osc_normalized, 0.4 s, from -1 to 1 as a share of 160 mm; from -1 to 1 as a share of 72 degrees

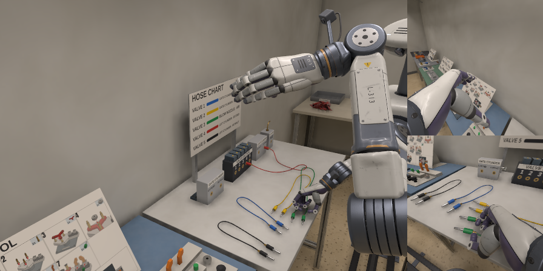R 302 -20 19, -7 56 -82, 99 12 0, 9, tips 18 30 106, 18 64 108, 7 43 74, -10 40 66, -21 39 60. L 342 433 615, 73 -16 -67, -41 -88 -24, 96, tips 15 12 123, 21 -106 124, 4 -106 125, -13 -107 122, -28 -104 102. Base. Camera 72 1041 773, 52 -77 -37, -83 -56 -1

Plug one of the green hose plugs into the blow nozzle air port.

[-0.024, 0.057, -0.112, -0.098, -0.012, 0.014, 0.81, 0.000, 0.000, 0.000, 0.000, 0.000, 0.000, 0.000, 0.000, 0.000, 0.000, 0.000, 0.000, 0.000, 0.000, 0.000, 0.000, 0.000, 0.000, 0.000, 0.000, 0.000, -1.00, 0.000, 0.000, 0.000, 0.000, 0.000, 0.000, 0.000, 0.000, 0.000, 0.000, 0.000, 0.000, 0.000, 0.000, 0.000, 0.000, 0.000, 0.000]
